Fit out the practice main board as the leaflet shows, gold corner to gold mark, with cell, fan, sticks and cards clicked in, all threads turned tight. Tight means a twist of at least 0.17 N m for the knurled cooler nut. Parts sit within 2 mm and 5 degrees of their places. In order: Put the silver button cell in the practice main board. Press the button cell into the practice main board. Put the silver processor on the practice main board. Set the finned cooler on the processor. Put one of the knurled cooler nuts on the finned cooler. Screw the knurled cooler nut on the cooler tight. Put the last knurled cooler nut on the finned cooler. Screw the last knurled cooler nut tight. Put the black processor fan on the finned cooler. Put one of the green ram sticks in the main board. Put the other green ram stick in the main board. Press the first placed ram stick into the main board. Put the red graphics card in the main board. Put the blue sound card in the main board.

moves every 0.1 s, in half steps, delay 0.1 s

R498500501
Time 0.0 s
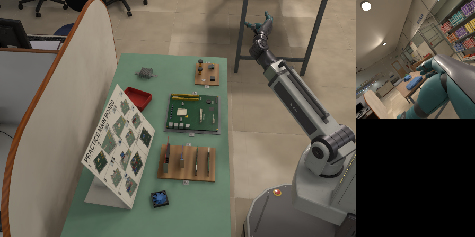C545 R592722642463509592589475538093t515490622i521603619m504605623r487605619l472601598e600738566

R498498501
R498492501e500492500
R498482501e500480500
R498472501e502470499
R498464501e500464500
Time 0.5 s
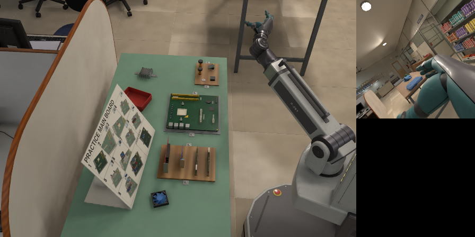C545 R592720642463509592589475538093t515490622i521603619m504605623r487605619l472601598e600736566

R498456501e500456500
R498448501e500448500
R498448501e500448500
R498452501e500452500
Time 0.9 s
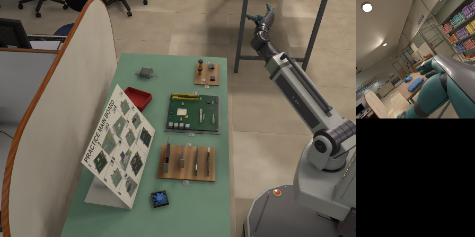C545 R592710642463509592589475538093t515490622i521603619m504605623r487605619l472601598e600726566

R498454501e500454500
R498458501e500458500
R498458501e500458500
R496456502e498456501
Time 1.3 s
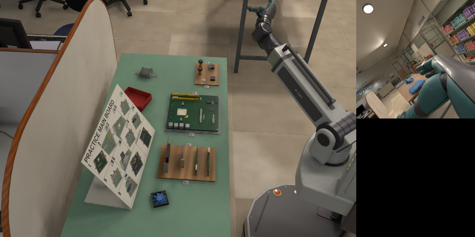C545 R592700642463509592589475538093t515490622i521603619m504605623r487605619l472601598e600716566

R496454502e498454501
R498456501e500456500
R498460501e502458499
R498458501e500458500
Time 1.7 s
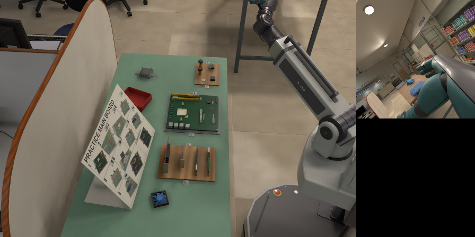C545 R592691642463509592589475538093t515490622i521603619m504605623r487605619l472601598e599706566

R498456501e500456500
R498458501e500456500
R498456501e500456500
R498454501e500454500
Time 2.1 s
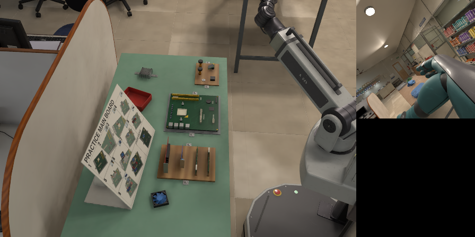C545 R592681642463509592589475538093t515490622i521603619m504605623r487605619l472601598e600697566

R498454501e500454500
R496458502e500456500
R496456502e500454500
R498456501e500456500
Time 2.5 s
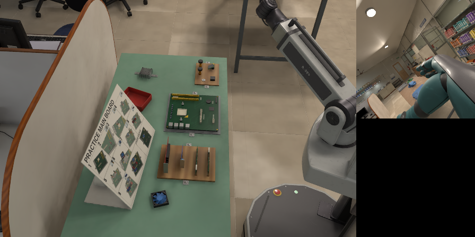C545 R592671642463509592589475538093t515490622i521603619m504605623r487605619l472601598e599687566

R498458501e500458500
R498464501e500462500
R498474501e503472501
R498482501
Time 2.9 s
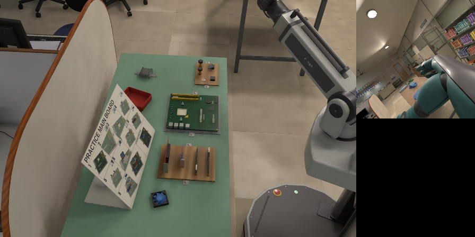C545 R592663642463509592589475538093t515490622i521603619m504605623r487605619l472601598e600678566

hold
hold
hold
hold
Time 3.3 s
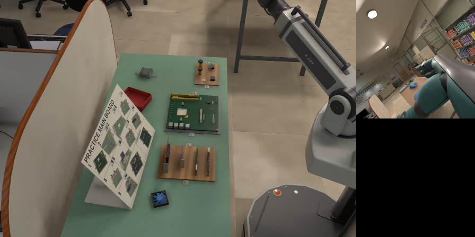C545 R592660642463509592589475538093t515490622i521603619m504605623r487605619l472601598e600676566

hold
Ri499500500m500496501r500499500
Ri497500500m500479500r500485503l500495503
Ri496500500m501449487r500456498l502473507
Ri495500500m502441471r503434474l506447497
Rm502456469r504443459l509440476
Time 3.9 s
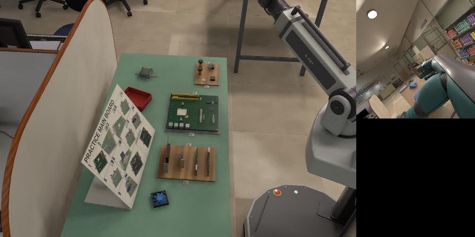C545 R592660642463509592589475538088t515490622i519603619m504583623r487589622l472594602e600676566

Rr504469465l507458469
Rm501493491r502491478
Rm500496493r500498493l502495487
R496500502r500499495
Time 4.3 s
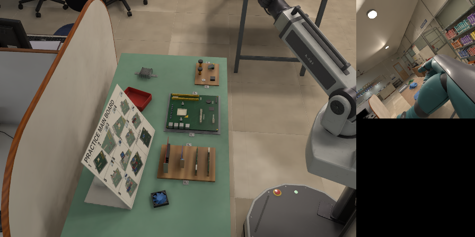C545 R592660642463509592589475538066t515490622i515603619m506539592r491533583l480534577e600676566

R491500505501498497500
R474500507506494490500l501499498
R448502512512486480500
R413508515518476470500
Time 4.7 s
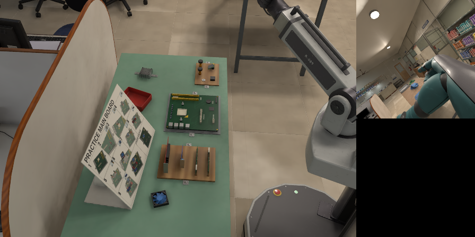C545 R590660642462508592588472539064t515490622i515603619m506536587r491532579l481533572e599677567

R379522515520466457500l501500500
R347548507521456446500
R318586496518444436500
R301636480510436426500
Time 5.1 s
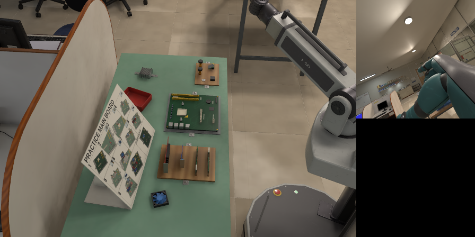C545 R566665645444510582564443550064t515490622i515603619m506536587r491532579l481532571e591686571

R302688461501430418500
R326732444491430412500
R366756433481434410500
R418752440473444412500
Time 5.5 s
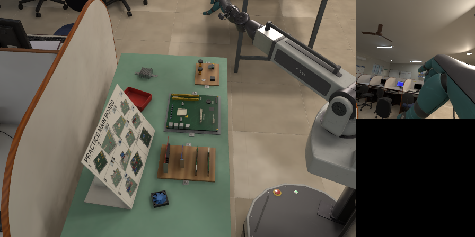C545 R525703636428546552496423563064t515490622i515603619m506536587r491532579l482532571e580705575

R473730458466460416500
R513700470464474421500
R541668483466486428500
R553634489470494436500
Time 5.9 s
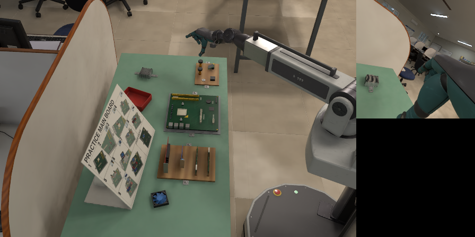C545 R516754624458589518437457565064t515490622i515603619m506536587r491532579l482532571e573721581

R554596494479500448500
R544566497485504460500
R530538500491504475500
R512514501
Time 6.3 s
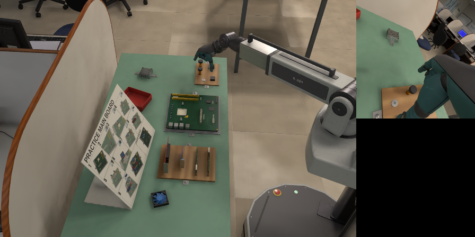C545 R529777622495600502428495569064t515490622i515603619m506536587r491532579l482532571e570727586

R500502500498500496500
hold
hold
hold
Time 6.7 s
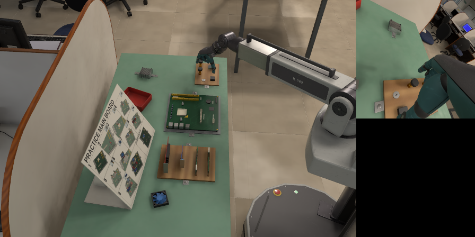C545 R530779622500600500428500569064t515490622i515603619m506536587r491532579l482532571e569727587

hold
R500510500t500503500i500498501
R500520500t500507500i500495502
R498522501t500510500i500492502
R496522502t500511500i500490503
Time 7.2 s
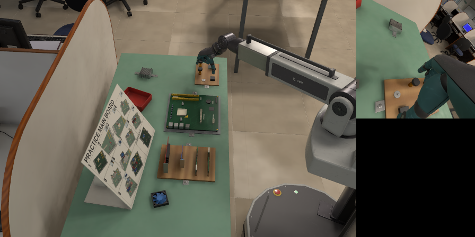C545 R531781622500600500428500569060t515493622i515601619m506536587r491532579l482532571e569729586

R498524501t500509498i500490499
R500524500t500511490i500491495
R499522503t500511487i500491490
R499522503t500509487i500491486
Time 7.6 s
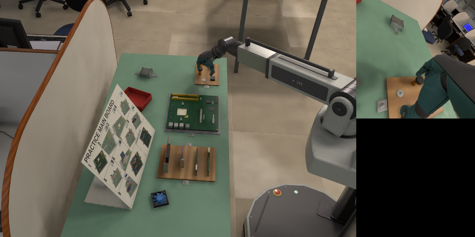C545 R530786622500600500428500569041t515506620i515589620m506536587r491532579l482532571e569733587

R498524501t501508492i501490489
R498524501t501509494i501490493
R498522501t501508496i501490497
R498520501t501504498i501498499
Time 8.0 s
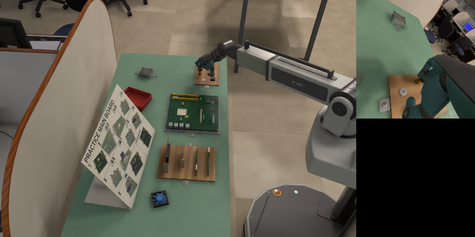C545 R530791622500600500428500569023t516518606i516577606m506536587r491532579l482532571e569737587

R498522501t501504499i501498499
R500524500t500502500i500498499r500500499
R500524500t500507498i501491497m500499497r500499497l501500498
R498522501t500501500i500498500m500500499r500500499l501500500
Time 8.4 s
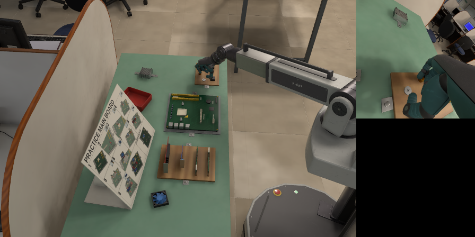C545 R530796622500600500428500569015t517524604i517573605m506536587r491532579l482532571e568741587

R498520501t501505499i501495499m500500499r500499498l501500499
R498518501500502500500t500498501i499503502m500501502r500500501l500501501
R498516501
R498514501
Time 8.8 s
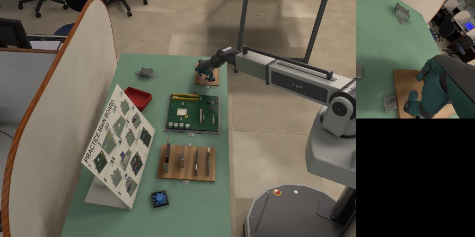C545 R530800623500600500428500570009t517528604i518568604m506536586r491531577l482532570e568745587

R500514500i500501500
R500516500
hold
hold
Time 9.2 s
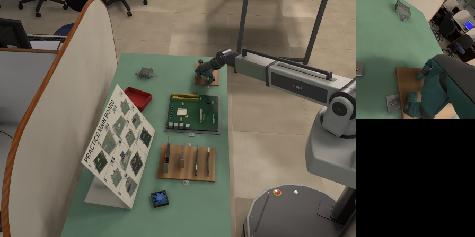C545 R530803623500600500429500570013t517525604i517570605m506536587r491531578l481533570e568748587

hold
R500490500
R500474500
R500466500
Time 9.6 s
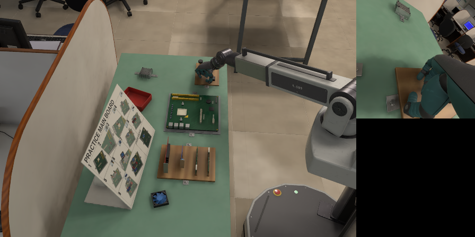C545 R530802623500600500429500570013t517525604i517570605m506536587r491531578l481533570e568747587

R498468501
R498480501
hold
hold
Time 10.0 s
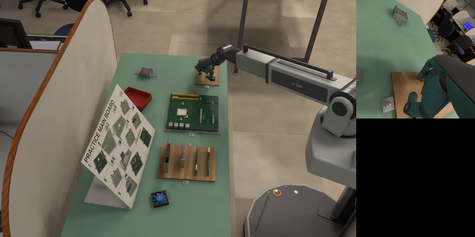C545 R530797623500600500429500570013t517525604i517570605m506536587r491531578l481533570e568742587

hold
R504478507
R509458518
R525456543
R540468565
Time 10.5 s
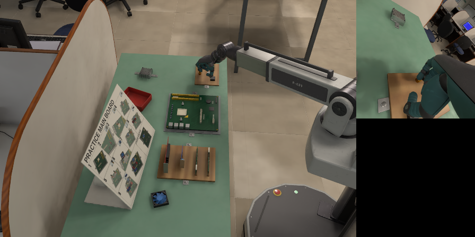C545 R531792624500600500429500570013t517525604i517570605m506536587r491531578l481533570e569738588

R539482568
R530500552
R518506529
hold
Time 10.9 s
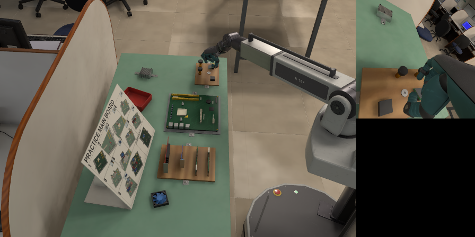C545 R538788637500600500429500570013t517525604i517570605m506536587r491531578l481533570e575735600

hold
hold
R496516502501502502500
R496532500501506502500
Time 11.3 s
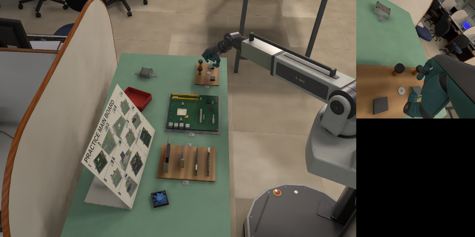C545 R539788638500600500429500570013t517525604i517570605m506536587r491531578l481533570e576735601

R496542500500510500500
R494544501500510500500
R496540500501508502500
R496528500503506501500
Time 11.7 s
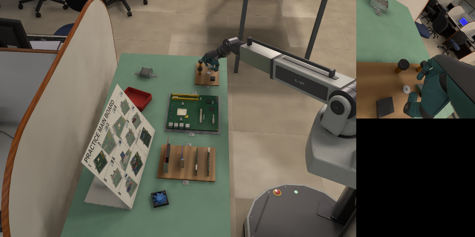C545 R539796638499600500433499574013t517525604i517570605m506536587r491531578l481533570e574742600

R498520501
R498518501500500500500
R500516500
R500516500
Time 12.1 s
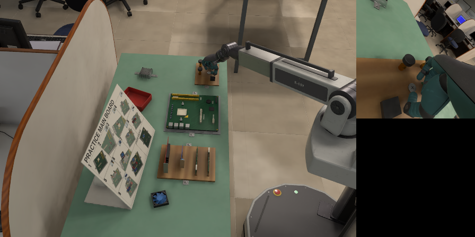C545 R538802638499600501435498576013t517525604i517570605m506536587r491531578l481533570e574747599

hold
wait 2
Rt500504500i500497501
Rt500505500i500496500
Ri500495500
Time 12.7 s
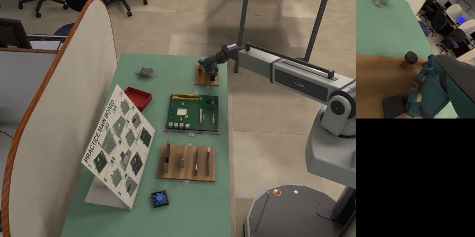C545 R538803638498600501435498576012t517526604i517570605m506536587r491531578l481533570e574748599

Rt501503500i501495500
Ri501495500
Ri501495500
Rt500502499i500495499
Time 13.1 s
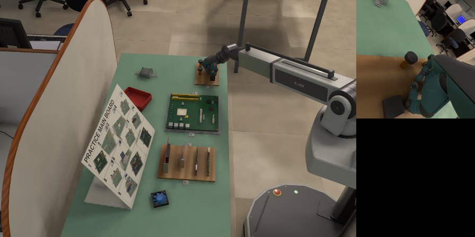C545 R538803638498600501435498576005t518530604i518565605m506536587r491531578l481533570e574748599

Rt499503500i500495499
Rt500503500i501495499
Rt500500499i500499499m500500499r500500499l501500500
Rt501503498i501497498m500499496r500499496l501499497
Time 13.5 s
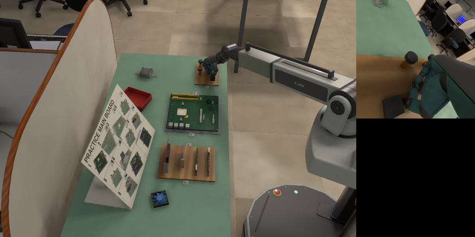C545 R538803638499600501435498576001t517532605i519560604m506536587r491531578l481533570e574748599

Rm500498496l502499496
Rt500504498i500496498m500498496r500499496
Rm500498496r500499496l502499496
Rm500498496r500499496l501499496
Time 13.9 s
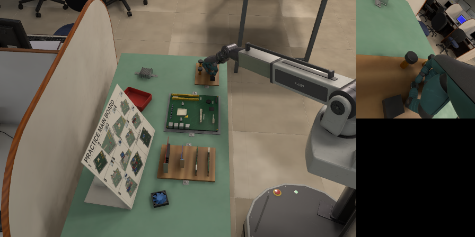C545 R538803638499600501435498576000t518533604i519560604m506535583r492530575l483532567e574748599

R498500501i501495498m500499496r500499496
R498496501m501499496r500499496l501500497
R498492501m501499496r500499496l501500497
R500488500m500499496r500499496
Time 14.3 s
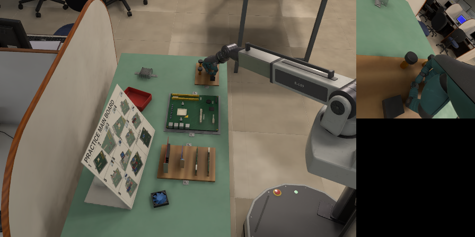C545 R538803638499600501435498576000t518533604i519561604m506533579r492529571l483531562e574748599

R500486500
R500488500m500500497r500500497l500500499
R498492501
hold
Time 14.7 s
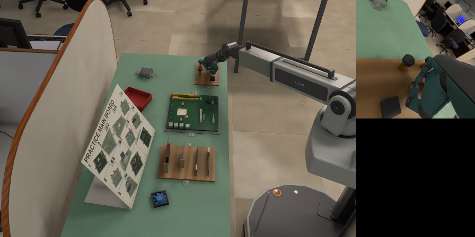C545 R538801638499600501435498576000t518533604i519561605m507532575r492528568l483531560e574746599

hold
Rt499502498m500500499r500501498
R500490496
R499472489500496500500
